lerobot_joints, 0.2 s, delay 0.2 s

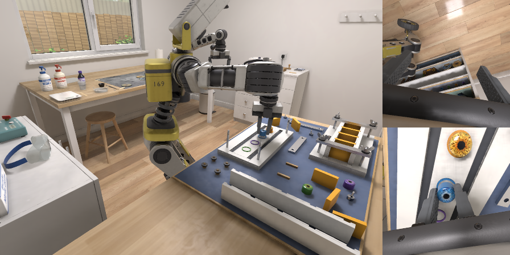R joints 112 64 -120 126 -88 77 -8, 349 -253 56, 0 0 -100, 92 -40 0, 26. L joints 114 81 -90 119 105 -109 -44, 330 350 200, 0 0 -100, 100 9 0, 110. Torso joints 371. Base. Camera -98 -997 452, 17 89 -42, 98 -18 1
{"right_j1.pos": 112.5, "right_j2.pos": 64.2, "right_j3.pos": -120.0, "right_j4.pos": 126.1, "right_j5.pos": -87.7, "right_j6.pos": 76.8, "right_j7.pos": -7.6, "right_grip.pos": 24, "left_j1.pos": 114.3, "left_j2.pos": 80.7, "left_j3.pos": -90.4, "left_j4.pos": 118.9, "left_j5.pos": 105.4, "left_j6.pos": -108.6, "left_j7.pos": -44.0, "left_grip.pos": 100, "t1.pos": 371.0, "forward.pos": 0.0, "left.pos": 0.0, "turn_left.pos": 0.0}

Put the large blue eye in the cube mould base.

{"right_j1.pos": 112.1, "right_j2.pos": 64.2, "right_j3.pos": -120.2, "right_j4.pos": 126.1, "right_j5.pos": -88.1, "right_j6.pos": 76.5, "right_j7.pos": -7.4, "right_grip.pos": 0, "left_j1.pos": 114.3, "left_j2.pos": 80.6, "left_j3.pos": -90.4, "left_j4.pos": 118.9, "left_j5.pos": 105.4, "left_j6.pos": -108.6, "left_j7.pos": -43.9, "left_grip.pos": 100, "t1.pos": 371.0, "forward.pos": 0.0, "left.pos": -0.1, "turn_left.pos": 0.0}
